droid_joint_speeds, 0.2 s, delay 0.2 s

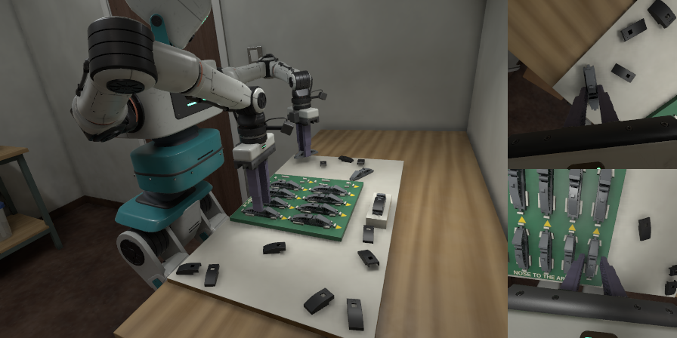R joints 115 27 -117 120 -77 66 87, 355 -90 63, 0 0 -100, -3 -100 0, 34. L joints 109 77 -115 128 90 -82 103, 344 322 49, 1 0 -100, 79 -61 1, 22. Torso joints 302. Base. Camera 667 -684 426, -44 82 -37, 89 43 -12

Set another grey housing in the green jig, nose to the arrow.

[0.12, 0.36, 0.00, 0.26, 0.00, 0.10, -0.23, 0.74, 0.01, -0.24, 0.19, -0.11, 0.19, -0.09, -0.95, 1.00, 0.001, 0.000, 0.000, 0.00]
